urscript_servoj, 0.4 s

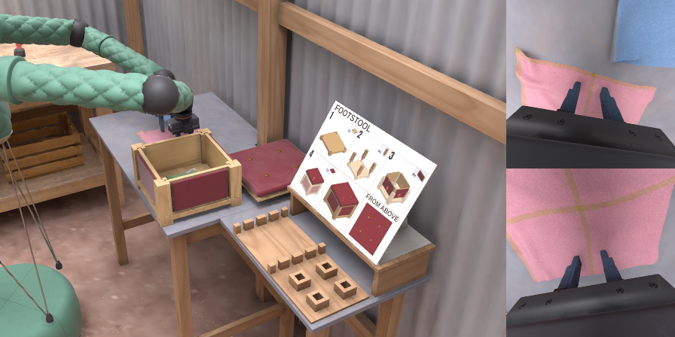R joints 88 38 -114 100 -97 65 155, 756 -157 13, 0 0 -100, 100 -1 0, 37. L joints 72 28 -92 96 -108 81 -19, 755 15 14, 0 0 -100, 100 2 0, 37. Torso joints 724. Base. Camera 43 -1941 1103, 42 74 -53, 87 -49 1
servoj([1.5322, 0.6609, -1.9903, 1.7522, -1.7010, 1.1397, 2.7107]) # right
rq_move(170) # right
servoj([1.2504, 0.4906, -1.6061, 1.6747, -1.8831, 1.4115, -0.3363]) # left
rq_move(170) # left
set_torso([0.724])
set_base([0.000, 0.000, 0.0000])

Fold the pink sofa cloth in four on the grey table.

servoj([1.5268, 0.6589, -1.9903, 1.7457, -1.7005, 1.1360, 2.7066]) # right
rq_move(186) # right
servoj([1.2468, 0.4873, -1.6078, 1.6668, -1.8844, 1.4085, -0.3399]) # left
rq_move(189) # left
set_base([0.000, 0.000, -0.0002])
